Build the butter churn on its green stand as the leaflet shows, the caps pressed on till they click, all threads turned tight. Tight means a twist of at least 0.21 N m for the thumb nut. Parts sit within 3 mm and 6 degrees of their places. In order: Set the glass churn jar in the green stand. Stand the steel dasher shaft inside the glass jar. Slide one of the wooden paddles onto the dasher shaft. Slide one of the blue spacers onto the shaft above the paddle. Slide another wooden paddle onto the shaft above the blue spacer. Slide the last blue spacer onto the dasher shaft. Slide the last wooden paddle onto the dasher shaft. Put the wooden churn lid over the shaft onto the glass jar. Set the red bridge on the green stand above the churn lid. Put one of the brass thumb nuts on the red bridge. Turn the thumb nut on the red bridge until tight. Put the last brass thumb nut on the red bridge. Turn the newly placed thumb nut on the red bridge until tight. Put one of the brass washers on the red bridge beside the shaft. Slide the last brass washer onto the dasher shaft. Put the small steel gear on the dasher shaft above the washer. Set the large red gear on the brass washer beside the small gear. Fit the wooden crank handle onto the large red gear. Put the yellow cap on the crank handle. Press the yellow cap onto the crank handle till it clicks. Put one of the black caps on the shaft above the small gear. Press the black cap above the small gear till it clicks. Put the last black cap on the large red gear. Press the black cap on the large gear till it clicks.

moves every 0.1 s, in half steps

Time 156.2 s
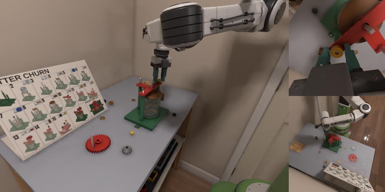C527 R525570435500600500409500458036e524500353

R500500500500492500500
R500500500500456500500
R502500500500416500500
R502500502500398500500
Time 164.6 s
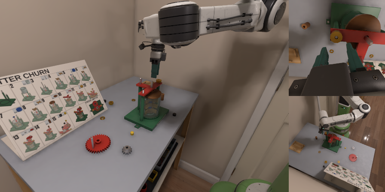C527 R518563438500600500478500402045e523499355

R424500536500430500500e482510539
R416512533500426500500e484516540
R415522529500426500500e487518538
R412534522500426502500e489522539
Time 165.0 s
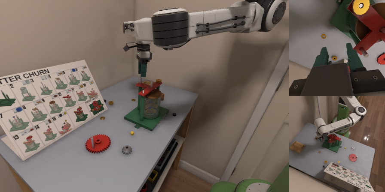C527 R500566445501600500532500405045e519502364

R411544518500426502500e491526539
R413556510500428502500
R413562506502430502500
R412564502502430502500
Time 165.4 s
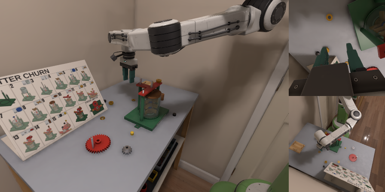C527 R481578447501600500576499435045e518508372

R411566497500428502500
R412566493500428502500
R414566490500432502500e497524557
R429568488500442502500e499522557
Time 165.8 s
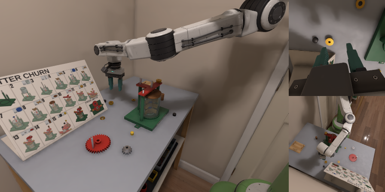C527 R463593445501600500598499480045e517515384

R445570489499454504500
R469560494499474504500
R488546498
R496524499
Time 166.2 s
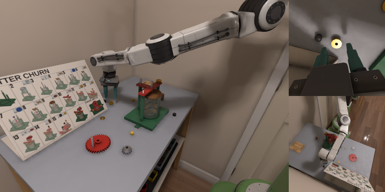C527 R457603444500600500600500497045e518521393

R498508500
hold
R500498500500500500500
hold
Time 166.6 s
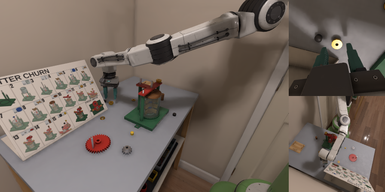C527 R457605444500600500600500497045e518521394

R500502500
R500518500
R500536498
R502542500
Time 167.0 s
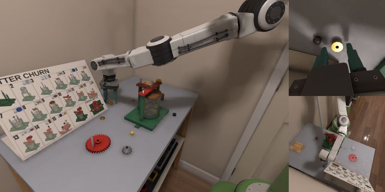C527 R457610444500600500600500497045e518523396

R502538500
R500522500
hold
R500500498
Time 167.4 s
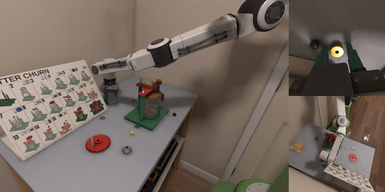C527 R457614444500600500600500497045e519525399

R500500498500500500460
R500500500500500500460
R500500500500500500460
R500498500500500500460
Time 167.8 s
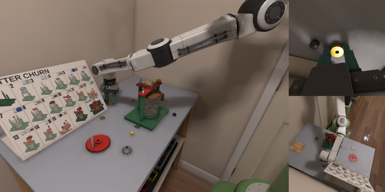C527 R457614444500600500600500497029e520525399

R500498500500500500467
hold
hold
hold
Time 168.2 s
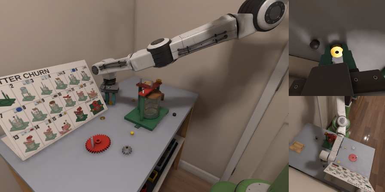C527 R457614444500600500600500497027e520525399

hold
hold
R502482500
R502460500
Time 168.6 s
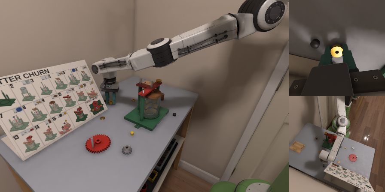C527 R457611444500600500600500497027e519525398

R501432496e487466461
R507412493500496500500
R525410476500476500500
R545418458500456498500
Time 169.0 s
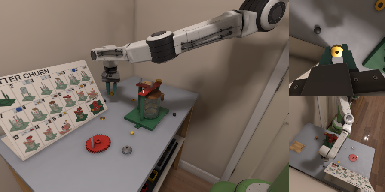C527 R461594440499600500600501508027e517518386

R556428443500442498500
R563436439500438498500e523482399
R565440435500436498500e529482402
R567440435500436498500e534486409
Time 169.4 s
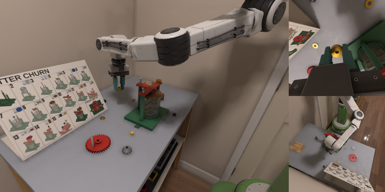C527 R474581427499600500586500551027e522514364

R567442435500436498500e541490412
R567442435500436498500
R567444435500434498500
R567446435500432498500
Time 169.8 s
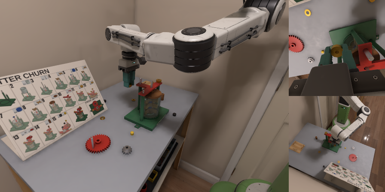C527 R486570415499600501558500581027e532512346

R565454435498434498500e554496433
R562462441498440500500e552496441
R547478454500452500500e545502454
R533494468500466498500
